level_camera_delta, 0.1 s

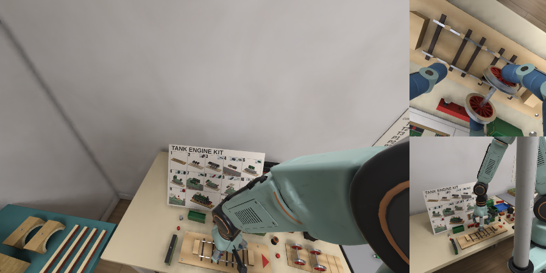R 71 636 172, 2 100 1, -98 2 17, 65, tips 0 -46 147, 34 18 148, -33 18 147. Base. Camera 716, 0 63 78, 100 0 0

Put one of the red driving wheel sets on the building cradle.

R471505503500500502485t500500500i495499499m505498500 B500500500
